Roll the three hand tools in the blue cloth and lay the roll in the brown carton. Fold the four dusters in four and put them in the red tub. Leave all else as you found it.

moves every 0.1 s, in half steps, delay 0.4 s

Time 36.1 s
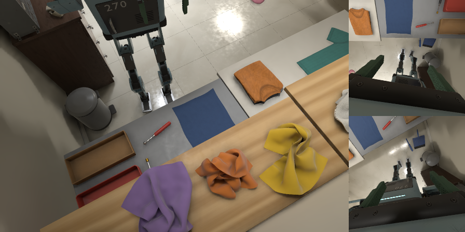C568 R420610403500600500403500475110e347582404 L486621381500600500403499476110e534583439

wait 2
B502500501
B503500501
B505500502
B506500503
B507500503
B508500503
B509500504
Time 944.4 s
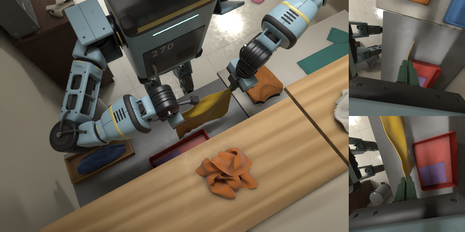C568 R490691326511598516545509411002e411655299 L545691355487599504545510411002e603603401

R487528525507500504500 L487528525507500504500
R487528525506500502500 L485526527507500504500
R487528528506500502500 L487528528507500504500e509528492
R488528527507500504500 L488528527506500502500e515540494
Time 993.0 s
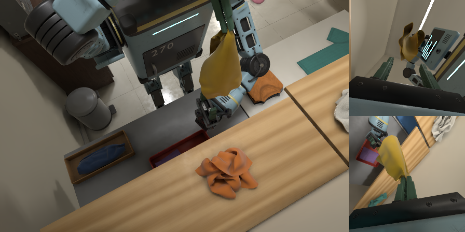C568 R523590335535582454591460497002e442577328 L519661330497400499468500595065e572693383

hold
hold
hold
hold
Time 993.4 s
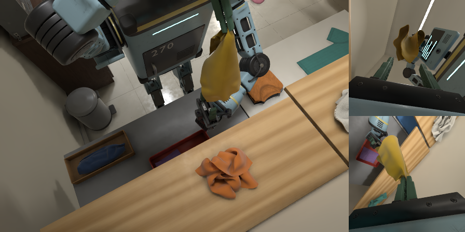C568 R523590335535582454591460497002e442577328 L519661330497400499468500595065e572693383

hold
hold
hold
hold
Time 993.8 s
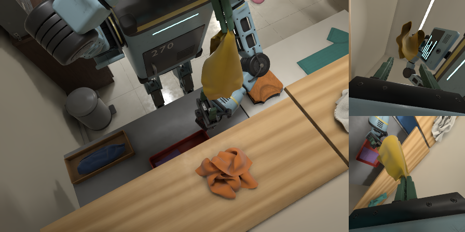C568 R523590335535582454591460497002e442577328 L519661330497400499468500595065e572693383

hold
hold
hold
hold
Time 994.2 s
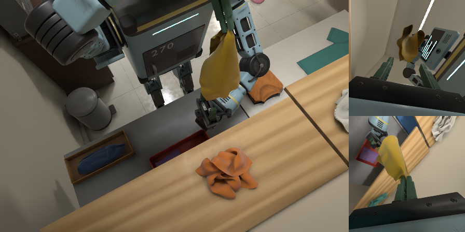C568 R523590335535582454591460497002e442577328 L519661330497400499468500595065e572693383

hold
hold
hold
hold
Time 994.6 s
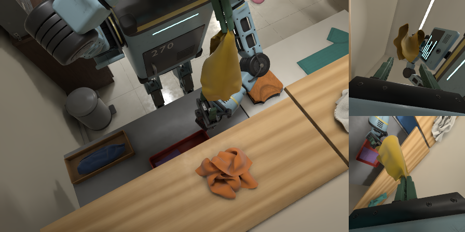C568 R523590335535582454591460497002e442577328 L519661330497400499468500595065e572693383

hold
hold
hold
hold
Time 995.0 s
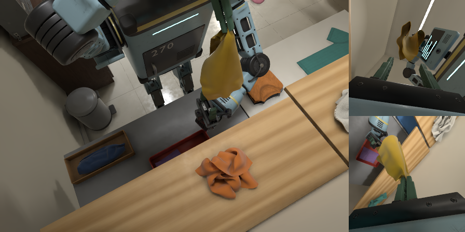C568 R523590335535582454591460497002e442577328 L519661330497400499468500595065e572693383

hold
hold
hold
hold
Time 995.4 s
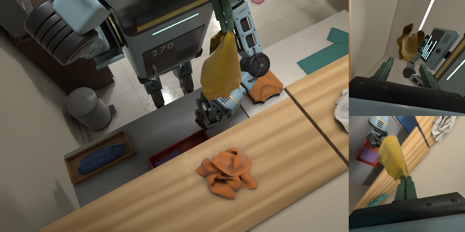C568 R523590335535582454591460497002e442577328 L519661330497400499468500595065e572693383

hold
hold
hold
hold
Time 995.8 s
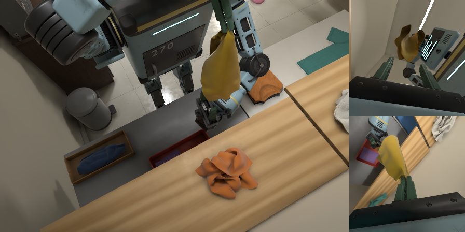C568 R523590335535582454591460497002e442577328 L519661330497400499468500595065e572693383

hold
hold
hold
hold
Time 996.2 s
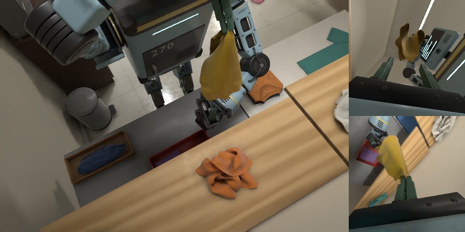C568 R523590335535582454591460497002e442577328 L519661330497400499468500595065e572693383

hold
hold
hold
hold
hold
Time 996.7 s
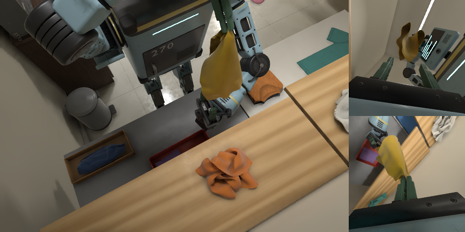C568 R523590335535582454591460497002e442577328 L519661330497400499468500595065e572693383

hold
L501488496500502500500e500506503
L504476493500504500500e502508507
L505474494500506500500
L505474494500506500500
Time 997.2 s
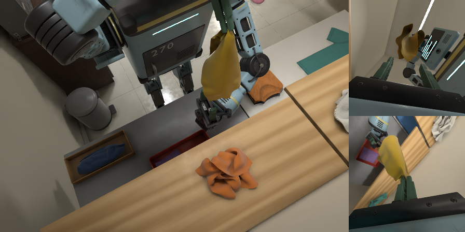C568 R523590335535582454591460497002e442577328 L519661330497400499468500595065e572693383

L505472491500506500500
L505474491500506500500
L503486497
hold
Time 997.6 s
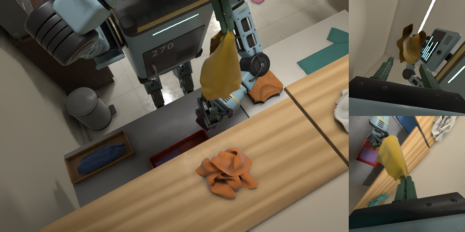C568 R523590335535582454591459497002e442577328 L519657328497400499470500595065e573694384

L500500500
hold
hold
hold
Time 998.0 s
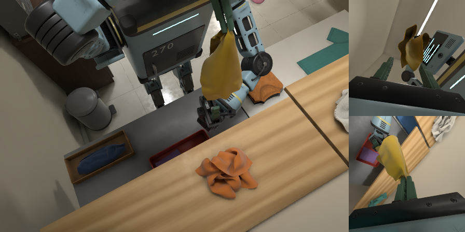C568 R523590335535582454591460497002e442577328 L520652327497400499474500597065e574692383

hold
hold
L500486500
L500470500
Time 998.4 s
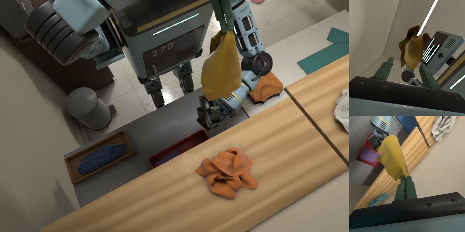C568 R523590335535582454591460497002e442577328 L520652327497400499474500597065e574692383

L500464500
L500468500
L500480500
hold
hold
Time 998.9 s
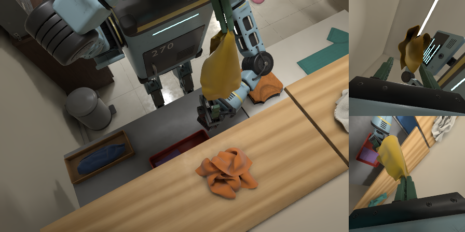C568 R523590335535582454591460497002e442577328 L520649327497400499474500597065e575691382

hold
hold
hold
hold
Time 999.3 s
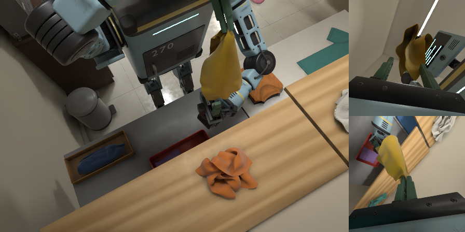C568 R523590335535582454591460497002e442577328 L520644327497400499474500597065e576690382

hold
L500500500500500500495
hold
L500500500500500500495
L500500500500500500495
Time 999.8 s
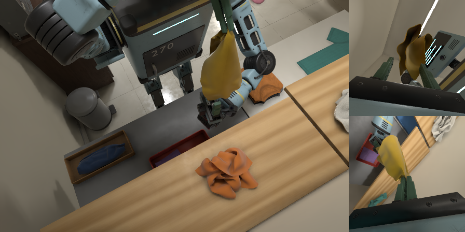C568 R523590335535582454591460497002e442577328 L520644327497400499474500597065e576690382

L500500500500500500495
L500500500500500500495
L500500500500500500495
L500500500500500500495
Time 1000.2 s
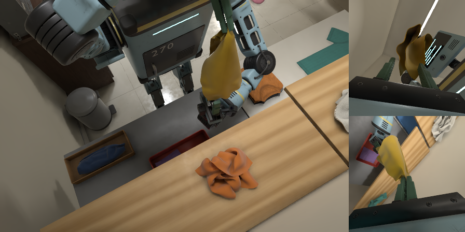C568 R523590335535582454591460497002e442577328 L520644327497400499474500597055e576690382

hold
hold
hold
hold
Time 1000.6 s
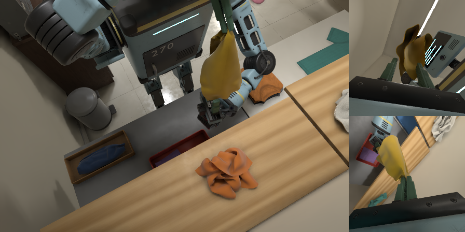C568 R523590335535582454591460497002e442577328 L520644327497400499474500597048e576690382

L500500500500500500495
hold
L500500500500500500495
hold
L500500500500500500495
hold
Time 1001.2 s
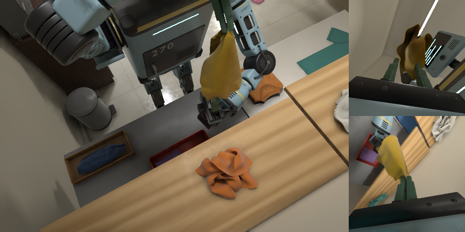C568 R523590335535582454591460497002e442577328 L520644327497400499474500597040e576690382

L500500500500500500495
hold
hold
hold
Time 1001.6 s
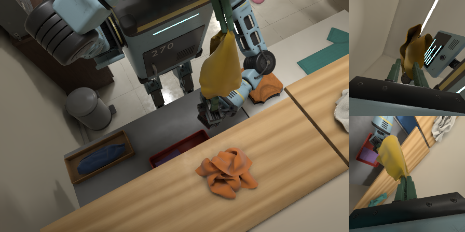C568 R523590335535582454591460497002e442577328 L520644327497400499474500597030e576690382

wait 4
L500500500500500500494
hold
L500500500500500500494
L500500500500500500494
hold
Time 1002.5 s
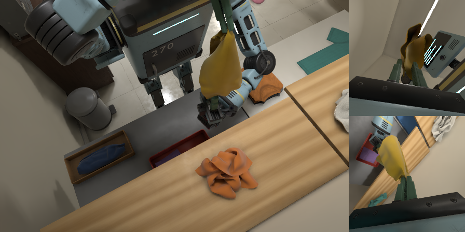C568 R523590335535582454591460497002e442577328 L520644327497400499474500597025e576690382

L500500500500500500496
hold
L500500500500500500497
hold
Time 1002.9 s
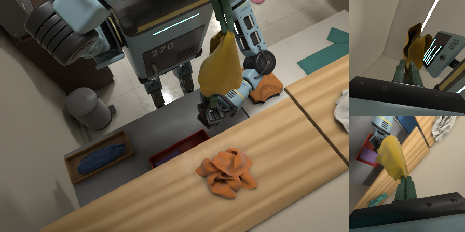C568 R523590335535582454591460497002e442577328 L520644327497400499474500597013e576690382

L500500500500500500497
hold
hold
L500500500500500500504
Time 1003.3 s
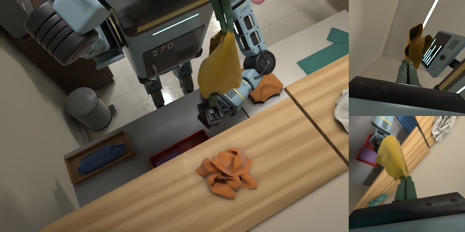C568 R523590335535582454591460497002e442577328 L520644327497400499474500597003e576690382

hold
hold
hold
hold
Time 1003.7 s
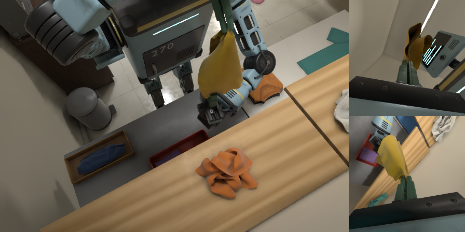C568 R523590335535582454591460497002e442577328 L520644327497400499474500597003e576690382

hold
R485502493510502498500e482504490 L499496504503496490500
R469504484518502494500e462512476 L499492510510492479500
R463504482521502494500 L498490512511490475500
R464508483522502495500 L497492510511490475500e553476524
R466508485522504495500 L498492512511492475500e550472524
R466510485521504494500 L499492510511492475500e548474527
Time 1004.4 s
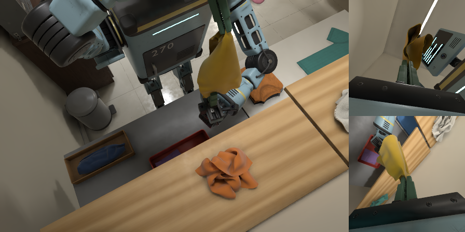C568 R521590334535583457591458494002e440578327 L520644328492400497472499596003e578689383

R465510486521502494500 L499492510509490476500e545474527
R466514485521502494500 L498494509509490476500
R466512485519502495500 L496492507511490475500
R468512486519504495500 L498494506511490475500
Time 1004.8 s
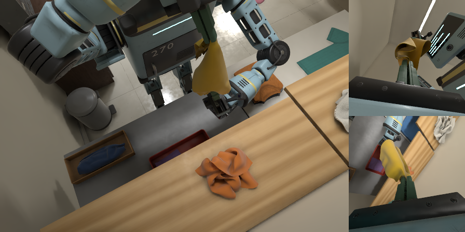C568 R513591331539587470589456485002e432582320 L520642330474404487465497594003e589684388

R469512487522504495500 L498496506511490475500
R469514487521502494500 L498494506511490475500
R468514486521502494500 L496494505509490476500
R468514489521504494500e459530487 L496496502509492476500
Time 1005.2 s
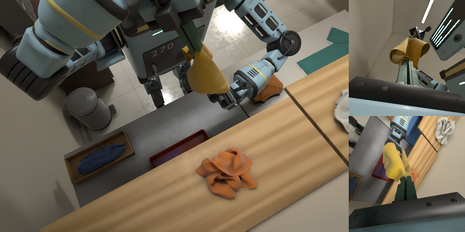C568 R506594328542589482586455478002e423588315 L519640332460411479458497591003e598679395

R468516489521504494500e457530490 L494496500512492476500
R468516489522504495500e461530491 L494494500513492475500
R468518489522502495500 L496494499515494476500
R466520487521502494500 L496496499516496477500e522462524
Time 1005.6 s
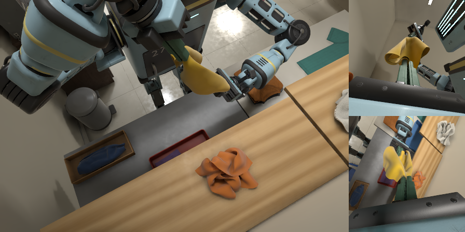C568 R498597324546589497583455467002e415596310 L518639333445423467450499587003e606673401

R462524486521504494500 L496496499516496477500
R461526488521504494500 L496496499516496477500
R462528486521504494500 L496496499516496477500
R463528488521502494500 L497494500515496479500
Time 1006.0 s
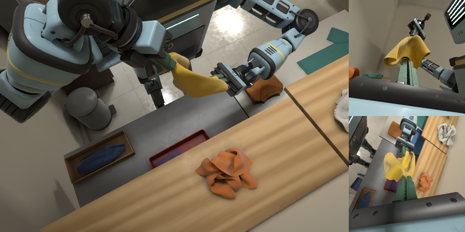C568 R492600322550586508581458459002e406603308 L517638333435437458446499584003e611666407

R466530490522502495500 L497496500515496479500
R466532490522502495500 L498498499515496476500e510472513
R469532490521504494500 L498498499515496476500e509466511
R474534494521504494500 L497500500516496477500e509446508
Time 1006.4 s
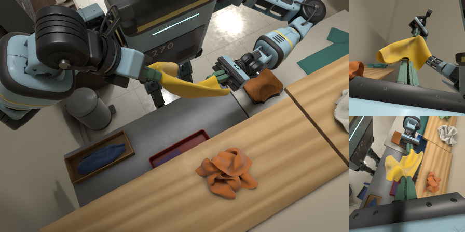C568 R482607319555581521577461449002e395612307 L516637333426457448443499582003e615659412

R480534496521502494500 L496500502516496477500
R483536496521502494500 L497502500516496477500
R488536498521504494500 L500506500516496477500
R494536500521504494500 L502506501518496476500
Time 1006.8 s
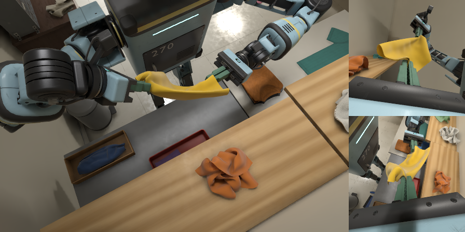C568 R475614317559574533574467442002e386622309 L516637333422477442440499580003e617653415

R497536503519502495500 L500506503518498476500
R500536503518502494500 L500508503516502477500
R500538503518504494500 L500508503518502479500
R500540503518504494500 L500508503518502479500
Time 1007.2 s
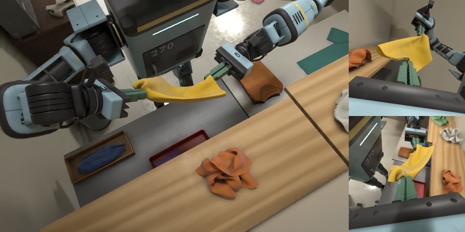C568 R472621316563566542572472436002e378629312 L515637333422495438438500579003e618632416

R500542503518502494500 L500506503518502476500
R500544503519502495500 L500508506518502476500
R500544503517504496500e479510519 L500506506516502477500
R500544503517504496500 L502508504516502477500
